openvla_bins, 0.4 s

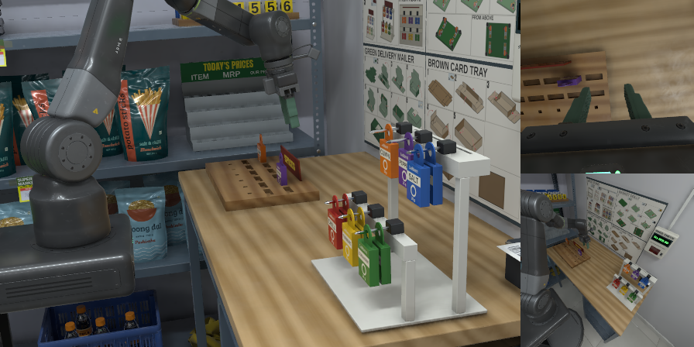R 76 -128 1541, 22 93 29, 20 25 -95, 48. Base. Camera 504, -6 -96 -27

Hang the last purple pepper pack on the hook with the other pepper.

112 149 199 128 127 127 111 128 128 128
